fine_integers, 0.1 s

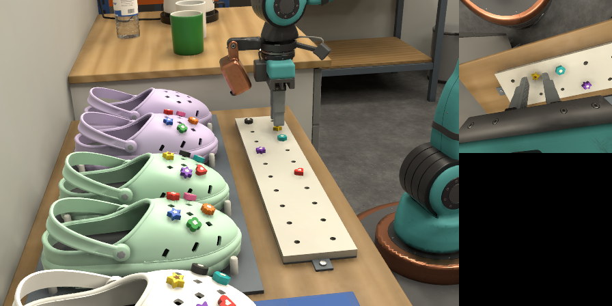R 407 179 37, 0 0 -100, -29 96 0, 27. Camera 264 1239 446, 20 -89 -41, -98 -21 -3
40700,17919,3710,-4530,31050,40,2674

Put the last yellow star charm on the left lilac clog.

40752,17986,2218,-4452,31076,39,2674
